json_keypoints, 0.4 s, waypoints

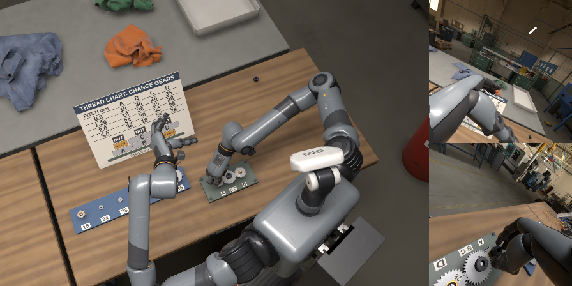R 410 -24 938, 0 -1 -100, -14 99 -1, 26, tips 17 26 124, 25 68 125, 6 68 125, -13 40 67. L 486 84 1363, 15 -88 -45, -99 -15 -4, 96, tips 17 13 122, 29 -106 123, 6 -107 125, -18 -107 121. Base. Camera -66 464 2581, 32 -31 -89, -69 -72 0
{"right": {"points": [410.3, -23.0, 1057.5, 413.4, -46.8, 937.7, 407.0, -1.3, 937.3], "thumb": [17.2, 25.8, 123.8], "index": [25.4, 68.2, 125.0], "middle": [5.6, 68.2, 124.9], "ring": [-13.1, 40.5, 66.8]}, "left": {"points": [467.5, 189.2, 1417.8, 428.5, 75.3, 1360.6, 543.1, 92.5, 1365.8], "thumb": [16.8, 12.6, 122.0], "index": [29.1, -105.9, 123.5], "middle": [5.6, -106.9, 124.6], "ring": [-18.0, -107.0, 121.0]}, "base": [0.0, 0.0, 0.000]}

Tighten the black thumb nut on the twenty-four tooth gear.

{"right": {"points": [410.9, -21.3, 1059.1, 428.7, -35.8, 939.2, 391.8, -8.7, 939.1], "thumb": [17.2, 26.0, 123.8], "index": [25.1, 68.7, 125.0], "middle": [5.6, 68.3, 124.9], "ring": [-13.1, 40.5, 66.9]}, "left": {"points": [467.6, 189.3, 1417.7, 428.4, 75.5, 1360.6, 543.1, 92.6, 1365.8]}}
